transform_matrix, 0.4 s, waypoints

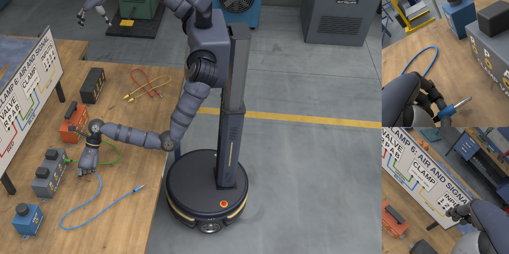R 509 -18 528, 0 0 -100, 100 0 0, 96, tips 15 -12 123, 21 106 124, 4 106 125, -13 107 122, -28 104 102. L 610 385 40, 24 -5 -97, -20 -98 0, 2, tips 18 -35 106, 18 -57 107, 7 -45 63, -10 -43 56, -22 -41 51. Base. Camera 218 1435 1366, -5 -70 -72, -100 8 0
right matrix: 0.001 1.000 -0.001 0.509 1.000 -0.001 0.000 -0.018 0.000 -0.001 -1.000 0.528; gripper: 0.096; thumb: 0.015 -0.012 0.123; index: 0.021 0.106 0.124; middle: 0.004 0.106 0.125; ring: -0.013 0.107 0.122; little: -0.028 0.104 0.102
left matrix: 0.951 -0.200 0.237 0.610 -0.194 -0.980 -0.050 0.385 0.242 0.001 -0.970 0.040; gripper: 0.002; thumb: 0.018 -0.035 0.106; index: 0.018 -0.057 0.107; middle: 0.007 -0.045 0.063; ring: -0.010 -0.043 0.056; little: -0.022 -0.041 0.051
base: 0.000 0.000 0.000

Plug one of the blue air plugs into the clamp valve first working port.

right matrix: 0.001 1.000 -0.001 0.508 1.000 -0.001 0.001 -0.017 0.001 -0.001 -1.000 0.528
left matrix: 0.951 -0.197 0.238 0.623 -0.191 -0.980 -0.047 0.382 0.243 -0.001 -0.970 0.034; gripper: 0.000; thumb: 0.019 -0.041 0.103; index: 0.019 -0.050 0.103; middle: 0.007 -0.045 0.062; little: -0.022 -0.042 0.051
